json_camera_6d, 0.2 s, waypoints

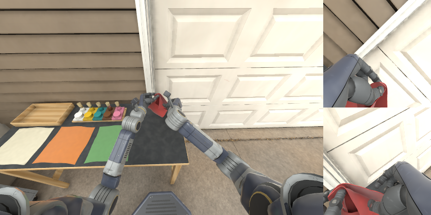R 33 -28 655, -52 -5 85, 77 -46 44, 15, tips 15 26 124, 15 67 126, 6 43 75, -10 40 66, -22 39 60. L -31 -73 642, 82 -34 46, 57 59 -57, 0, tips 14 -39 124, 16 -53 125, 7 -45 63, -10 -43 56, -22 -42 51. Base. Camera 673, 0 -70 -72
{"right": {"position": [0.033, -0.028, 0.655], "rotation": [-0.366, -0.888, -0.278, 0.771, -0.457, 0.443], "gripper": 0.015, "thumb": [0.015, 0.026, 0.124], "index": [0.015, 0.067, 0.126], "middle": [0.006, 0.043, 0.075], "ring": [-0.010, 0.040, 0.066], "little": [-0.022, 0.039, 0.060]}, "left": {"position": [-0.031, -0.073, 0.642], "rotation": [0.077, -0.729, -0.681, 0.568, 0.593, -0.571], "gripper": 0.000, "thumb": [0.014, -0.039, 0.124], "index": [0.016, -0.053, 0.125], "middle": [0.007, -0.045, 0.063], "ring": [-0.010, -0.043, 0.056], "little": [-0.022, -0.042, 0.051]}, "base": [0.000, 0.000, 0.000]}

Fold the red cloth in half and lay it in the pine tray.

{"right": {"position": [0.033, -0.028, 0.655], "rotation": [-0.366, -0.888, -0.278, 0.771, -0.457, 0.443], "gripper": 0.007, "thumb": [0.016, 0.032, 0.124], "index": [0.015, 0.062, 0.126], "middle": [0.006, 0.043, 0.075], "ring": [-0.010, 0.040, 0.066], "little": [-0.021, 0.039, 0.059]}, "left": {"position": [-0.031, -0.072, 0.641], "rotation": [0.076, -0.728, -0.681, 0.568, 0.593, -0.570], "gripper": 0.000, "thumb": [0.016, -0.050, 0.119], "index": [0.018, -0.044, 0.121], "middle": [0.007, -0.045, 0.063], "ring": [-0.010, -0.042, 0.057], "little": [-0.021, -0.042, 0.051]}, "base": [0.000, -0.001, 0.000]}
